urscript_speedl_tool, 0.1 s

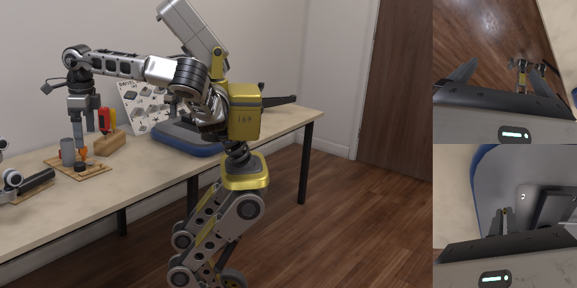R -199 739 2181, 1 100 -1, 45 1 89, 9. L -341 441 1122, 0 100 0, -3 0 100, 110. Base. Camera 1528, 1 38 93, 100 -2 0

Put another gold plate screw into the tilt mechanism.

speedl(in_tool([0.018, 0.166, 0.021, -0.03, 0.07, 0.42]), a=5) # right
rq_move(254) # right
speedl(in_tool([0.000, 0.000, 0.000, 0.00, 0.00, 0.00]), a=5) # left
rq_move(0) # left
set_base([0.000, 0.000, 0.00])
